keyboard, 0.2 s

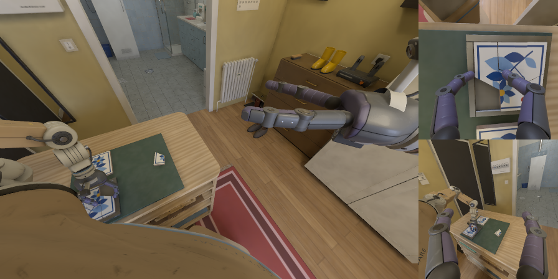R 89 115 188, -88 8 47, 48 20 85, 126, tips 0 -74 146, 0 74 147. L -416 603 192, 8 95 -30, -86 -9 -50, 51, tips 0 34 146, 0 -34 146. Base. Camera 649, 2 75 66, 100 -2 0

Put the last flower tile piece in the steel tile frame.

L> d6 s3 x1
